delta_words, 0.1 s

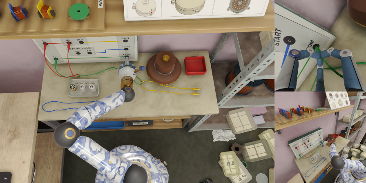R -59 1074 592, -3 42 91, 1 91 -42, 3, tips 0 -8 130, 9 5 132, -9 5 132. Base. Camera 1129, 0 93 36, 100 1 0

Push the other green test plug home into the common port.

R away 7 close 3t500507497i489494492m511494491 B500500500
